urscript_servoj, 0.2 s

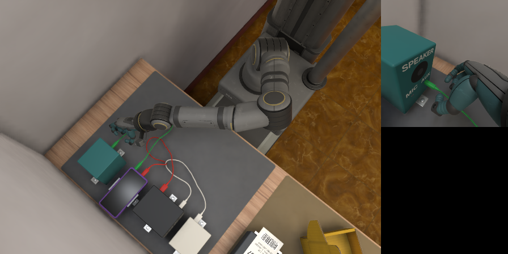R joints -40 61 -78 105 73 27 31, 558 -209 70, 49 4 -87, 9 -100 0, 17, tips 14 19 90, 14 60 91, 5 37 62. Torso joints 518. Base. Camera 649 143 1158, -24 -18 -96, -64 77 1
servoj([-0.7013, 1.0727, -1.3621, 1.8304, 1.2805, 0.4759, 0.5441])
rq_move(201)
set_thumb([0.014, 0.019, 0.090])
set_index([0.014, 0.060, 0.091])
set_middle([0.005, 0.037, 0.062])
set_torso([0.518])
set_base([0.000, 0.000, 0.0000])

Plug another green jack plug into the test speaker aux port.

servoj([-0.6655, 0.8079, -1.2576, 1.9423, 1.3978, 0.3816, 0.0382])
rq_move(176)
set_thumb([0.013, 0.013, 0.091])
set_index([0.014, 0.064, 0.091])
set_base([0.000, 0.000, 0.0001])
